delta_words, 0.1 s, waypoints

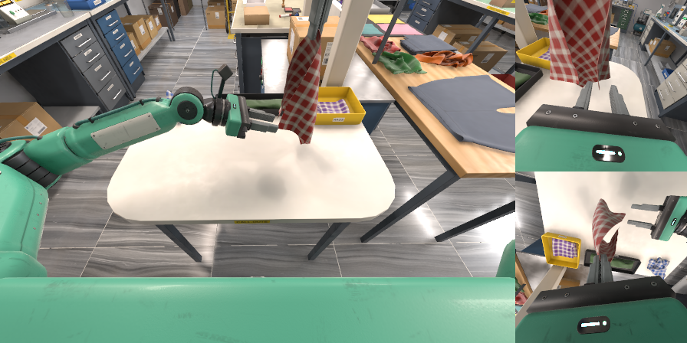R 121 133 477, 0 99 13, -92 5 -39, 2. L 37 317 409, 93 34 14, 14 1 -99, 34. Base. Head 0 52. Camera 488, 0 79 61, 100 0 0

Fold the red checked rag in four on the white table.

R away 1 tipaway 0 close 2 L right 28 down 10 away 5 cw 2 tipleft 1 B500500500 E496499
